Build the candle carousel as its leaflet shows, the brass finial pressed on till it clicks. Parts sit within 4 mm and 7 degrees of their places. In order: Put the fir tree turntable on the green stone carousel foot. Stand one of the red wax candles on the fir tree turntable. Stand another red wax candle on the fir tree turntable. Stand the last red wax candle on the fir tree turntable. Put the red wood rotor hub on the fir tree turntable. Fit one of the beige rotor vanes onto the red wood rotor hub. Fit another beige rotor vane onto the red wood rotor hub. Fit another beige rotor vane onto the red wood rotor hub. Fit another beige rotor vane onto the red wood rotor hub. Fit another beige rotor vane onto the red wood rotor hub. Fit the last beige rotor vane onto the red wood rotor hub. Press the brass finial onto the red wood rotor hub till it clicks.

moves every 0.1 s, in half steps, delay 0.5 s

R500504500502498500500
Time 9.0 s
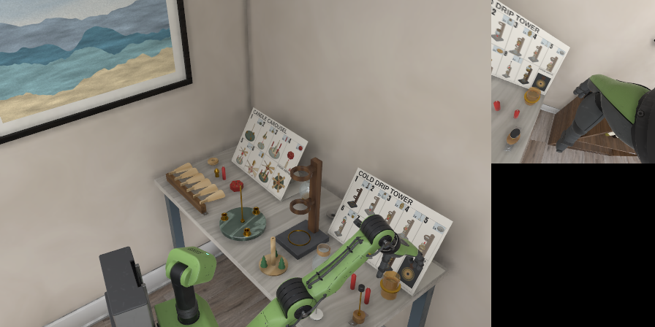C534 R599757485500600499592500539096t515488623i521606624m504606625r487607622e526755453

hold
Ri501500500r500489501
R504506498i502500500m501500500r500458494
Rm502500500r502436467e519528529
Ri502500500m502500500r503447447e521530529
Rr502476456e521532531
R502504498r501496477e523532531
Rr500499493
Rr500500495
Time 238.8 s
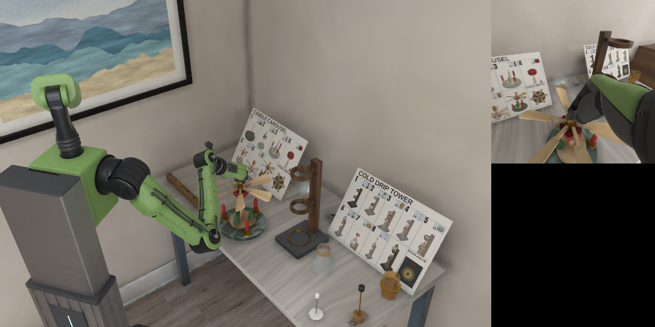C534 R483768621505585553600499492000t515541624i517551626m506543568r490541561e455770536

hold
R502522502
R504524500
R504526500
R504528500
R504530500
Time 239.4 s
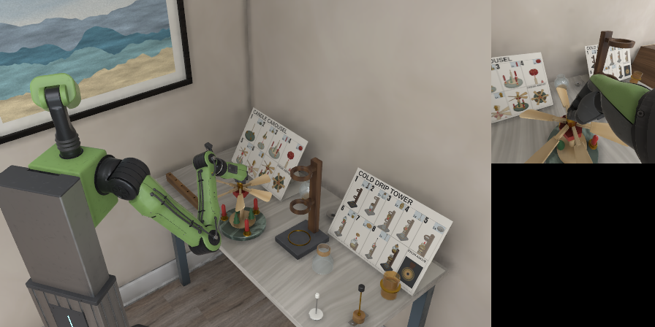C534 R483768621505584553600499493000t515541625i518551626m506543571r490541562e455770535

hold
hold
R504532500
R504534500
R504526500
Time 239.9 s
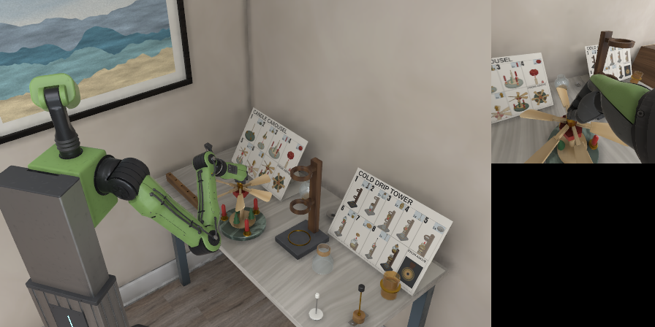C534 R483768621505584554600498493000t515541625i518551626m506543571r490541562e455770534

R502516502494502504500
R502506502
R500498502496504502500t500507498i500493498
R500496500498502502500t501502499i500498499
Rt501496500i500505501m500500502r500500502
Rt501489499i498513500m500500503r500499503
R500500500t501482500i498520501
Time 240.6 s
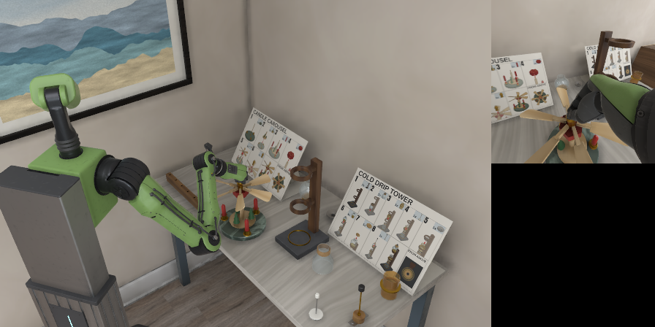C534 R483768621505585553600499493000t515541625i518551626m506543571r490541562e455770536

Ri498520499
Rt500489500i499514499m500500501r500500501
hold
hold
hold
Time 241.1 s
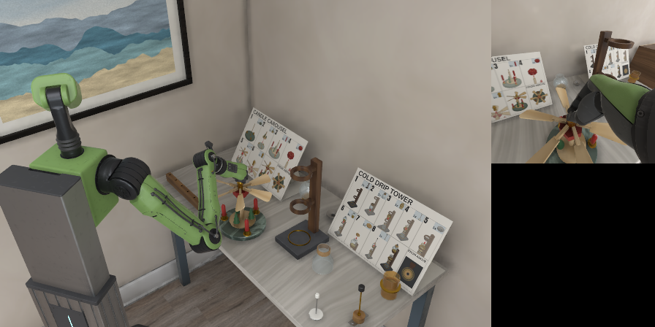C534 R483767621505585552600500491000t515534625i517556626m506543573r490540564e455770537

R500502500
R500512500
R502522500500498500500i500499500
R502526498
R502524498500498500500
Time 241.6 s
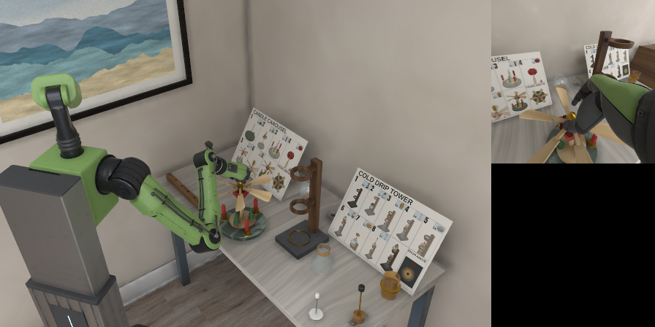C534 R483767621505585552600500491023t515520624i515574625m506543574r490540566e455770537

R500514500
R500506500
hold
hold
Rt500505500i500497500
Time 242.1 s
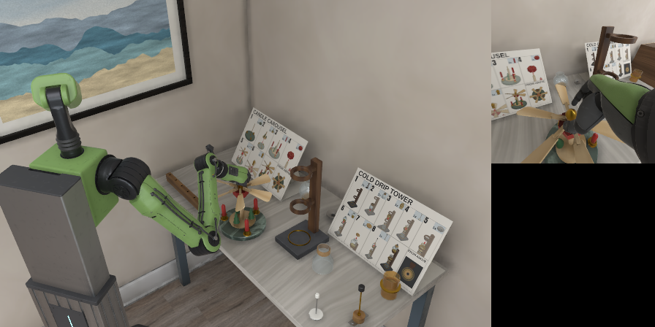C534 R483772620504585552600500493023t515520624i515573625m506543574r490540566e454770533

Ri500496500
Rt500505500
Rt500505500i499496500
Rt500504500i499496500
Rt500505500i500496500
Rt500500499i500495500
Rt500499500i500495500
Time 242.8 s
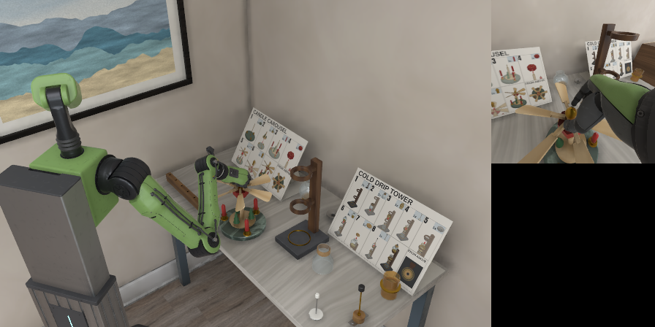C534 R484773620504585552600500493018t515524624i516570625m506543574r490540566e454771533

Rt500504499i500497499
Rt501511498i502492498m500500498r500500498
R498496502t501517495i502486495m500500497r500500497
R498494500t502518495i503484495
R500492500m500500497r500500497
R500492500m500500497r500500497
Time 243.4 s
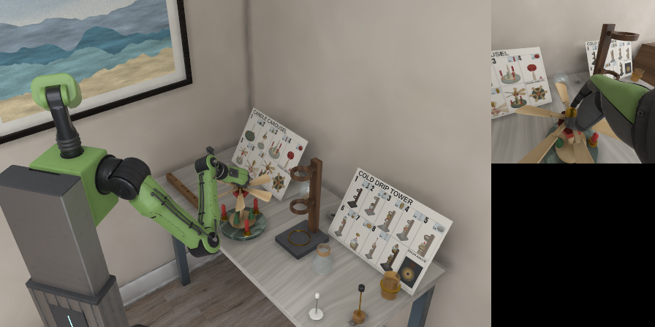C534 R484773620504585552600500493012t515527624i515565626m506543574r490540566e454770533

Rt502518495m500500497
R498492500m500500497r500500497
hold
Rt503518494m500500497r500501497
Rt503514496i501489496
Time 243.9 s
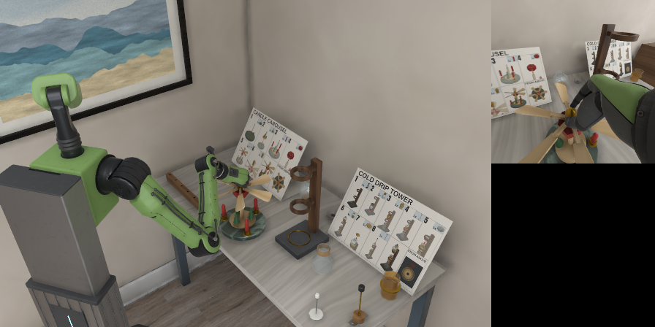C534 R484773620504585552600500493010t514529624i516564625m506544570r490540561e454770533

Rt501505499i500496499m500500501r500500501
Rt500499500i500501500
Rt500498500i500502500
Rt501497500i501504500
Rt500495500i500505500
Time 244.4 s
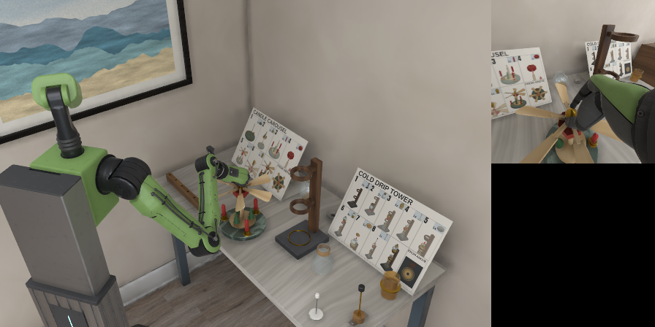C534 R484772621504585552600500493010t514529625i516564625m506544566r490541557e454770533

R500504500t501492500i500507500m500500502r500500503
Ri499506500m500500505r500500505
Rt501496500m500500505r500500505
Rm500500504r500500504
hold
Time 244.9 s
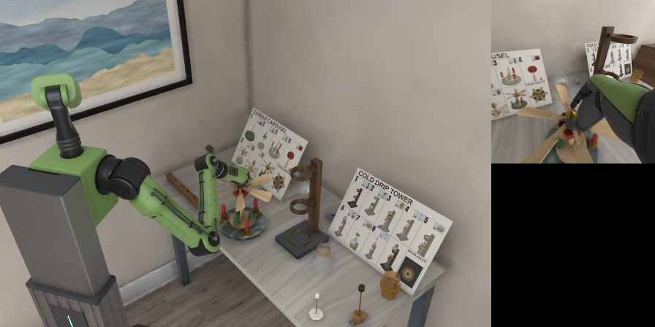C534 R484771621504585552600499493016t514525625i516568625m506544568r490541559e454770534

hold
R500496498m500500501
R497480488500506500500
R497464478500510500500
R497460476500512500500
